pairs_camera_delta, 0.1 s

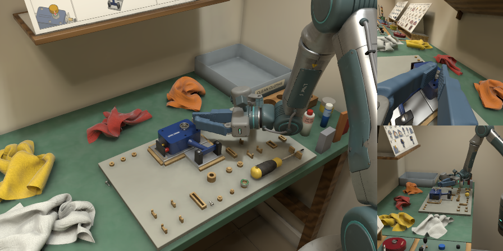R 23 -19 986, -97 1 23, 18 -60 78, 8. Base. Camera 695, 0 -80 -60

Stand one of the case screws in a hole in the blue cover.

position x=+1 y=+3 z=+4 rotation rx=+0.4 ry=+0.0 rz=-0.1 grip=+1 | base forward=+0 left=+0 turn_left=+0.0
